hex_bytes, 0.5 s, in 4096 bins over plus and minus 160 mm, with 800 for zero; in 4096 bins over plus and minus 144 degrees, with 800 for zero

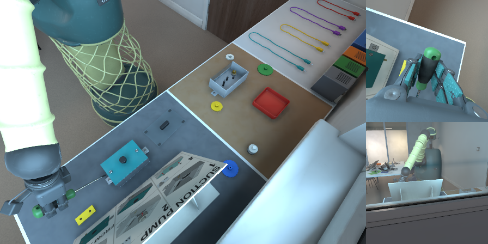R -366 553 36, -32 90 -31, -69 0 72, 32. Camera 645, -1 89 46, 100 1 0

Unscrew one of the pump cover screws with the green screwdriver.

7738087BA800800800CE0
